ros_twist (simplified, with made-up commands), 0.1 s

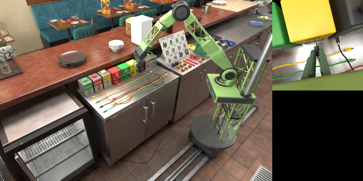R 872 -121 962, 17 -37 -91, -71 -69 15, 12. Base. Camera 756 1445 1913, 6 -79 -61, -100 -7 -1

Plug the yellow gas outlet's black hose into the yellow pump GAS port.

twist: {linear: {x: 0.033, y: -0.036, z: -0.001}, angular: {x: 0.00, y: 0.00, z: 0.00}}
gripper: {position: 0.000}
cmd_vel: {linear: {x: 0.000, y: 0.000}, angular: {z: 0.00}}
